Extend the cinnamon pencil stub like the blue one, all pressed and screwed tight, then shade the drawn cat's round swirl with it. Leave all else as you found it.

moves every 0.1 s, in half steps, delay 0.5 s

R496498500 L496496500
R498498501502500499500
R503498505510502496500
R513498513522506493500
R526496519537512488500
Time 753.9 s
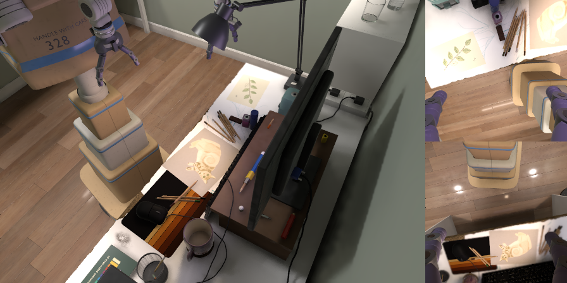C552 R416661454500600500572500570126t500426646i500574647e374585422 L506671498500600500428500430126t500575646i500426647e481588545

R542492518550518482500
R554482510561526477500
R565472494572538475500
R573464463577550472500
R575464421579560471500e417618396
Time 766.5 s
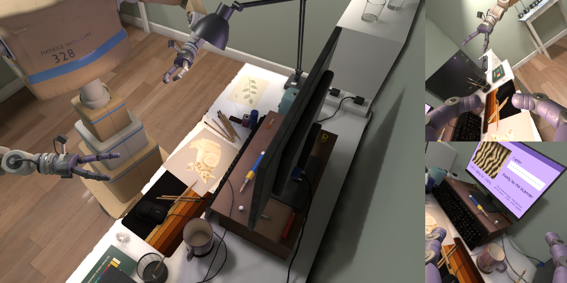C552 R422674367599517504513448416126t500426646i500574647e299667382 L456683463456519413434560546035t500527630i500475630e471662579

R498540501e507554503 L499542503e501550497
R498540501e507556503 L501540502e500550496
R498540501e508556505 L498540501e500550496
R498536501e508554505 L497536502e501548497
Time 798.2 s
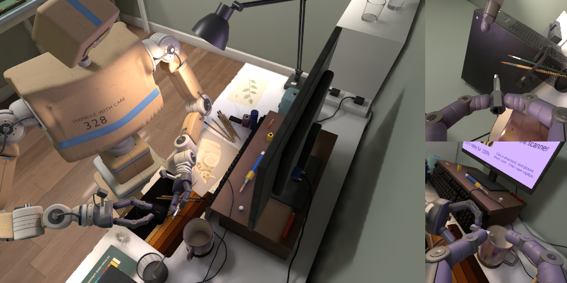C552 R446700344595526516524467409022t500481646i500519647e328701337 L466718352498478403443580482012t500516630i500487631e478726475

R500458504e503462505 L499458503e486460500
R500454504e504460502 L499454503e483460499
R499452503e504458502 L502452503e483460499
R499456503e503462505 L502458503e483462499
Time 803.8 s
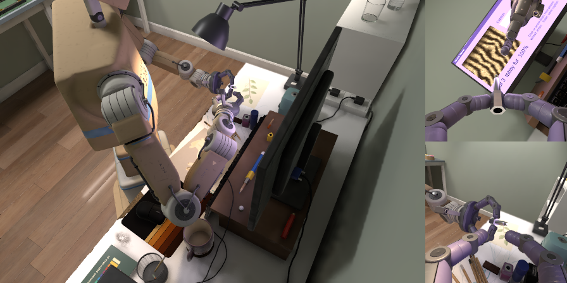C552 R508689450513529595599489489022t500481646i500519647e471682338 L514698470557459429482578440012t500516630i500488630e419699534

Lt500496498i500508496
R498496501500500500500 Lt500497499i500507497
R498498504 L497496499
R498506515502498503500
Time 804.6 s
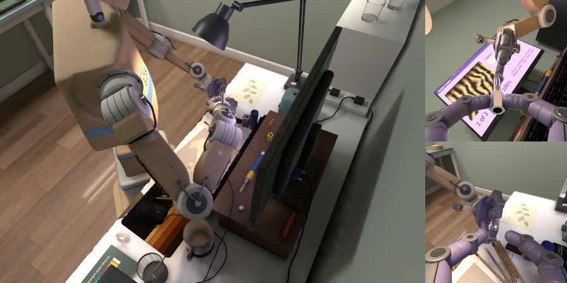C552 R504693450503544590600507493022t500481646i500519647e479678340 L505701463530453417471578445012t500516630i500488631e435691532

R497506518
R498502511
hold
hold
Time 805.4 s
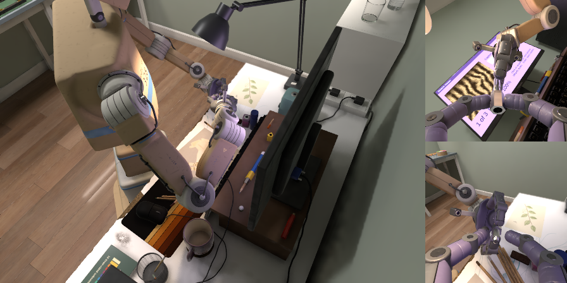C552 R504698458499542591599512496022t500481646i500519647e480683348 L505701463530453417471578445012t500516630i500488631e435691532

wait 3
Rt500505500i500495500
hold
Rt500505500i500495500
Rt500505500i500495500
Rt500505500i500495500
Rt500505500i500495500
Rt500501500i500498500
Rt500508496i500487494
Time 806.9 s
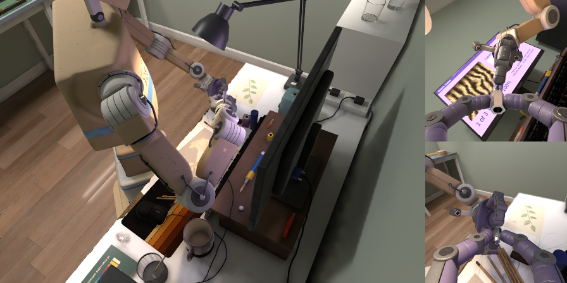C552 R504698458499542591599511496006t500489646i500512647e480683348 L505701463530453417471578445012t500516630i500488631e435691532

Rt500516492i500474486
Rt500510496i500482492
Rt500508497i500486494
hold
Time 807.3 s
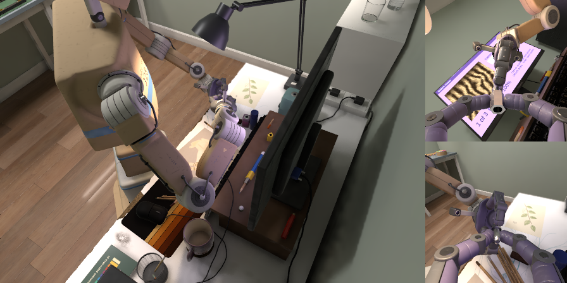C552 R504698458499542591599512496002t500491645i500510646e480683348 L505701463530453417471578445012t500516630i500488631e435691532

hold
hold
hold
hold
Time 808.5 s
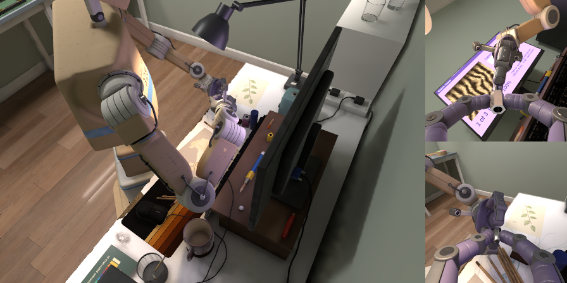C552 R504698458499542591599512496003t500490646i500510646e480683348 L505701463530453417471578445013t500517630i500488631e435691532

Lt500499500
hold
hold
hold
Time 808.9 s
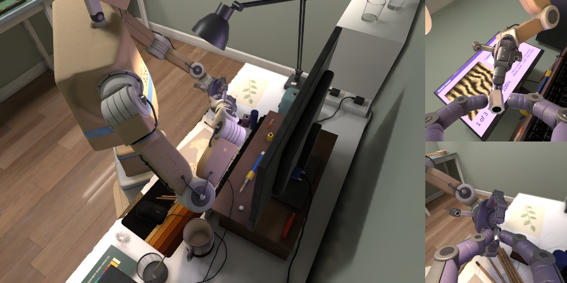C552 R504698458499542591599511496003t500490646i500510646e480683348 L505701463530453417471578445025t500523630i500481631e435691532

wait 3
R499498503 L499498503502498503500
R502500503499500498500 L502502506506492510500
R507504503 L504508510511486517500
R510506505498502497500 L505510511514480522500
R513508506497502495500 L506510513518478524500
R514508507495502496500 L507510515520476528500
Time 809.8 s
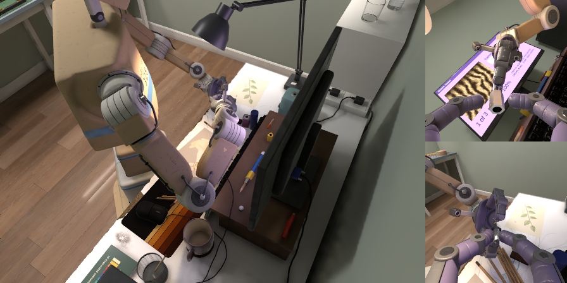C552 R504698458499542591599512496003t500490646i500510646e480683348 L505701463530453417471578445028t500523630i500478631e435691532

R515508505496502498500 L507510515518476529500
R515508505496502498500 L506510513518476529500
R515508505496502498500 L506508510518476529500
R513508506496504498500 L508506509518476529500
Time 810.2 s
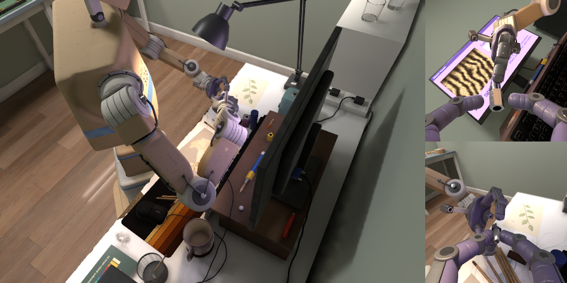C552 R506699459500543590599510495003t500490646i500510646e481683349 L507703465544464418467579448028t500523630i500478631e427695536

R515508505497504495500 L510506508517476527500e479504501
R515508505497502495500 L510506505517476527500
R515508505496502498500 L513506501518476529500
R515508505496502498500 L513506501518476529500
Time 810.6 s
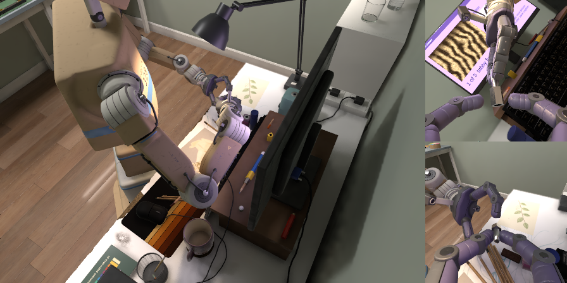C552 R510702460502545589599508494003t500490646i500510646e482684351 L509706467563486423459578453028t500523630i500478631e414699540

R515508505496502498500 L513506501518476529500
R513508506496502498500 L512506500518478529500
R513508506496502498500 L514506500518478529500
R513508506497502495500 L517506501519476530500
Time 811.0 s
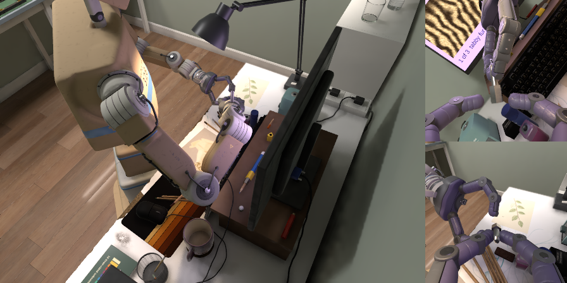C552 R513704461505547588600505492003t500490646i500510646e483684353 L512709469575509435452575455028t500523630i500478631e409700540

R515508505497502495500 L517506501519476530500
R514508503496502498500 L514506500518478529500
R512506504496502498500 L512506500516480525500
R508506505 L510504501514482522500
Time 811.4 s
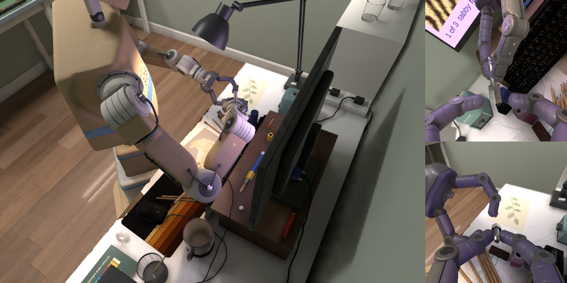C552 R517707462507549587599504490003t500490646i500510646e485684355 L515711469580532450444570456028t500523630i500478631e411701535

R505502504499502498500 L506502501510488515500
hold
hold
hold
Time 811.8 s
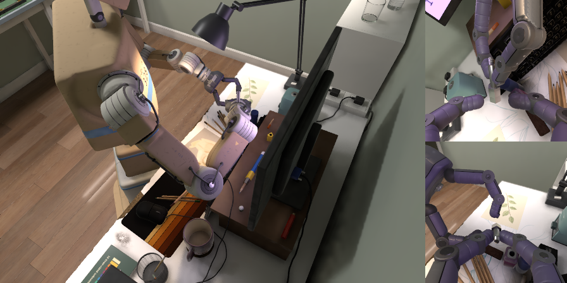C552 R520709463509551585599501489003t500490646i500510646e486684357 L519713470578554468437564455028t500523630i500478631e419701527

hold
hold
hold
L499498503
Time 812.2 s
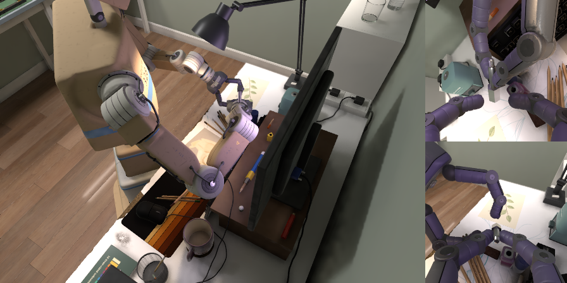C552 R522710463510552585599500488003t500490646i500510646e486684358 L520714470575562477435560454028t500523630i500478631e425699523

hold
L498498501
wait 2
L506500494500494496500
L512502492497490492500
L512504497497492492500
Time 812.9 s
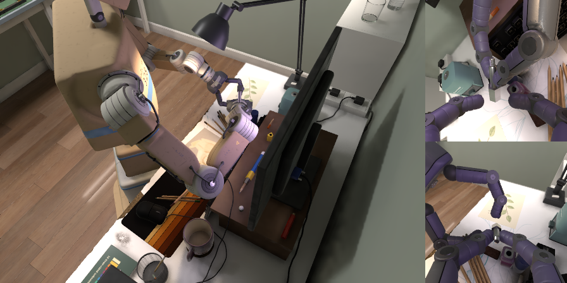C552 R522710463510552585599500488003t500490646i500510646e486684358 L521714470575562477435560454028t500523630i500478631e425699523

L507504500
L503502501
hold
Rt500510496i500487495 L497498499
hold
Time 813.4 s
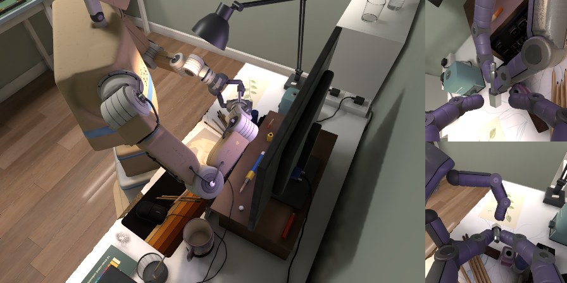C552 R522710463510552585599500488003t500490646i500510646e486684358 L523715469578560479439562450028t500523630i500478631e427698525

Lt500495500i500505500
hold
Lt500496500i500505500
Rt500509496i500485494 Lt500497500i500506500
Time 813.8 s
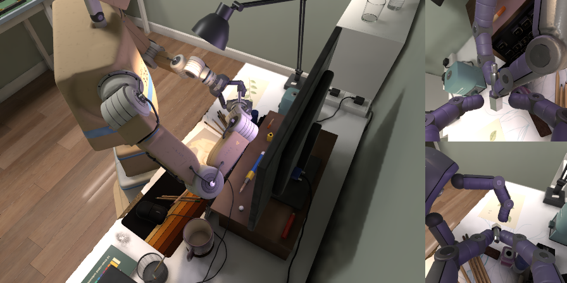C552 R522710463510552585599500488003t500490646i500510646e486684358 L524716469578559480440562450028t500523630i500478631e428697525

Li500505500
Lt500497500i500506500
Lt500497500i500506500
Lt500497498i500507496
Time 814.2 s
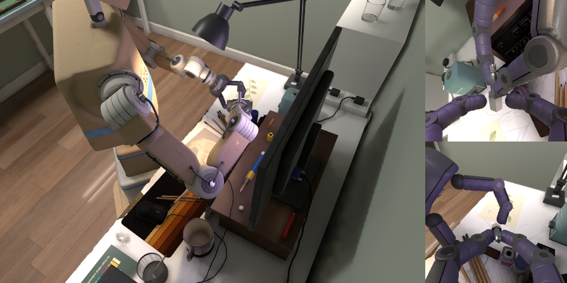C552 R522710463510552585599500488003t500491646i500511647e486684358 L524716469578559480440562450020t500518630i500482631e428697525

Lt500488491i500520485
Lt500480485i500530474
Lt500479484i500532471
Lt500477483i500534470
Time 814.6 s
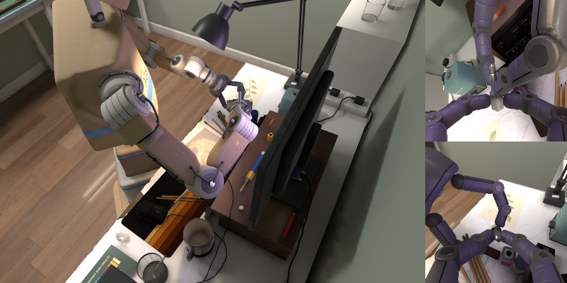C552 R522710463510552585599500488003t500491646i500511647e486684358 L524716469578559480440562450012t500516630i500487632e428697525

hold
hold
hold
Rt500507497i500489495
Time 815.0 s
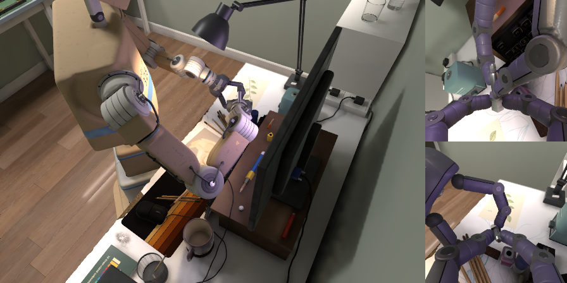C552 R521710463510552585599500488003t500491646i500511647e486684358 L524716469578559480440562450009t500514629i500488630e428697525

Rt500502499i500496499
Rt500499500i500501500
Rt500497500i500503500
Rt500495500i500505500
Rt500494500i500505500
hold
Ri500501499
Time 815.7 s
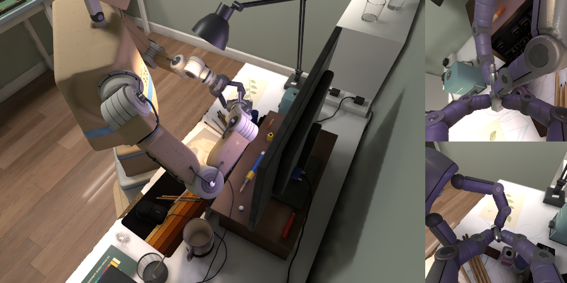C552 R522710463510552585599500488005t500490646i500511647e486684358 L524716469578559480440562450009t500514630i500488631e428697525

hold
hold
hold
R496492490t500494500i500506500
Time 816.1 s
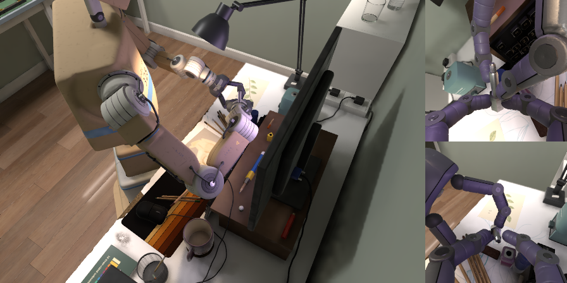C552 R522710463510552585599500488016t500484646i500516647e486684358 L524716469578559480440562450009t500514630i500488631e428697525

R494486480t500491500i500510500
R492478469t500492500i500508500
R493472459500502500500
R496470446502514499500
R502474432503530498500
R514486418507542496500
R529496412508550495500
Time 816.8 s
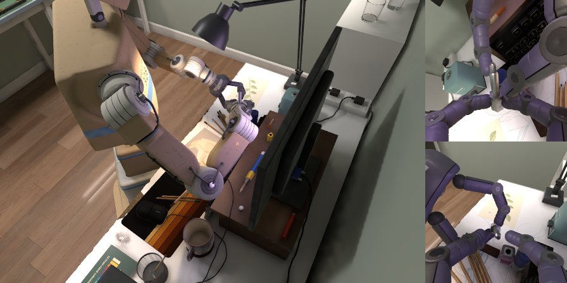C552 R521709461510552585599500488027t500478646i500521646e486683356 L524716469578559480440562450009t500514630i500488631e428697525

R542504409508552495500
R547506406507554496500
R548506405505556497500
R543504411505554497500
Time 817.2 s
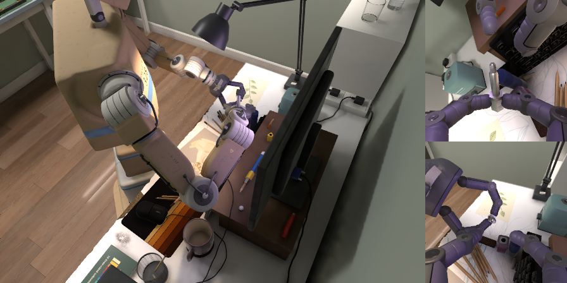C552 R521704450519551584597500478036t500473646i500526646e481681346 L524716469578559480440562450009t500514630i500488631e428697525

R532502427503546498500
R520500449501534497500
R512500474499520498500
hold
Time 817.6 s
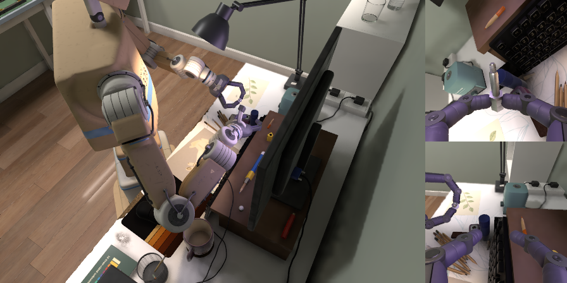C552 R530704431549546574583500445036t500473646i500526646e465681333 L524716469578559480440562450009t500514630i500488631e428697525

hold
hold
hold
hold
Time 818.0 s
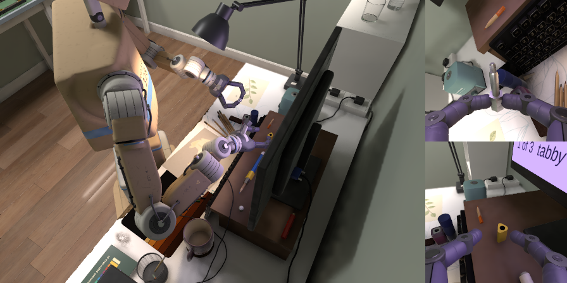C552 R538705415570543556562500422036t500473646i500526646e454683330 L524716469578559480440562450009t500514630i500488631e428697525

R497496502
hold
R498496504
hold
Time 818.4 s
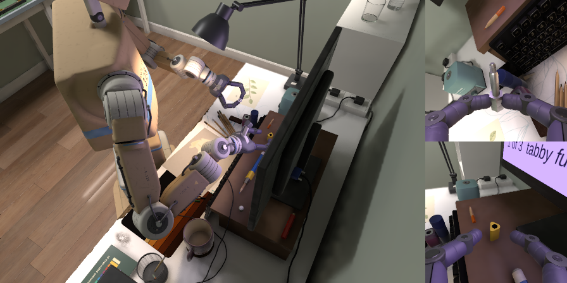C552 R539705414573543553559500420036t500473646i500526646e453683331 L524716469578559480440562450009t500514630i500488631e428697525

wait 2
R511512514500496500500
R526528526
R528528525500496500500
R516520518
R509516511
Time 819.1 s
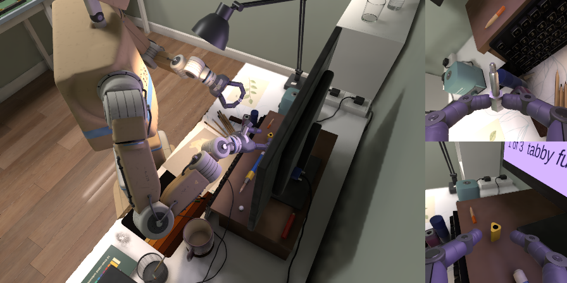C552 R539705414572543554559500420036t500473646i500526646e453684331 L524716469578559480440562450009t500514630i500488631e428697525

R506514506 Lt500478483i500534468
R503506505
R499502503
hold
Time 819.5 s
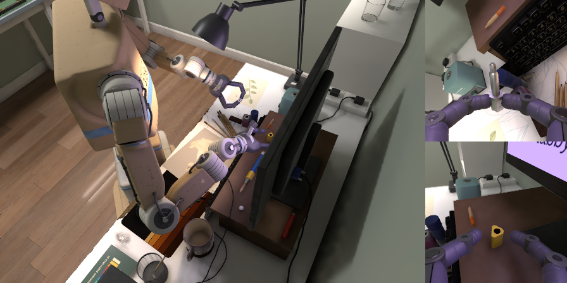C552 R544710418571543555562500421036t500473646i500526646e456687336 L524716469578559480440562450009t500514630i500488631e428697525

hold
hold
hold
Rt500505500i500496500
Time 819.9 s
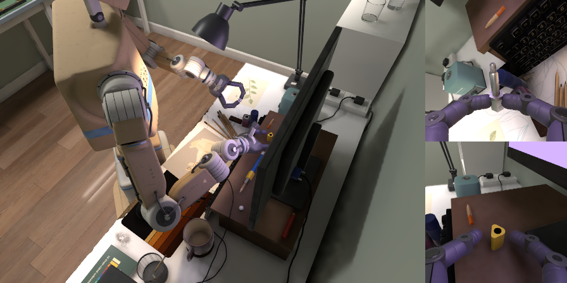C552 R545713419571543556562500421036t500473646i500526646e457689338 L524716469578559480440562450009t500514630i500488631e428697525

hold
Rt500505500i500496500
Rt500505500i500496500
Rt500505500i500496500
Rt500505500i500496500
Rt500505500i500496500
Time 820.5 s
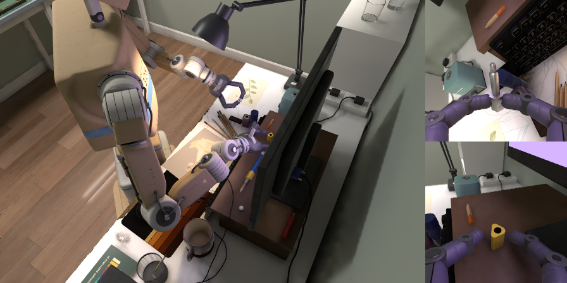C552 R545713419571543556562500421031t500476646i500524646e456689338 L524716469578559480440562450009t500514630i500488631e428697525

Rt500505500i500496500
Rt500505500i500495500
Rt500502499i500496499
Rt500505497i500490496
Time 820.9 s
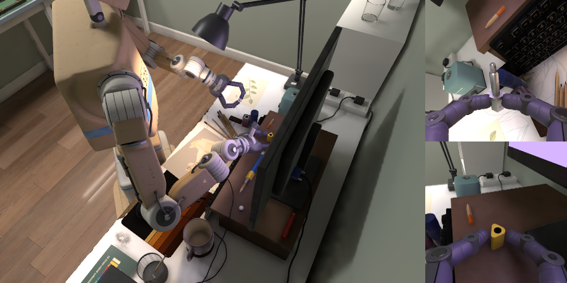C552 R545713419571543556562500421020t500482646i500519646e456689338 L524716469578559480440562450009t500514630i500488631e428697525

Rt500508496i500486494
Ri500488495
Rt500509497i500488496
hold
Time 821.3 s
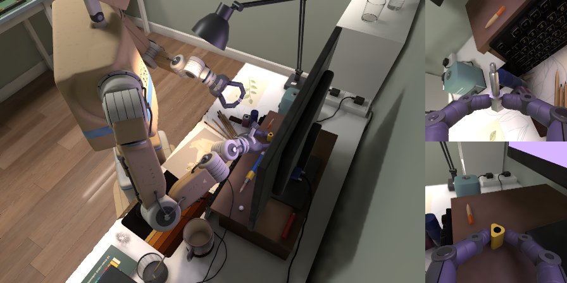C552 R545713419571543556562500421014t500486647i500517647e456689338 L524716469578559480440562450009t500514630i500488631e428697525

hold
R498488501
R497478502502498499500
R494460509512494497500
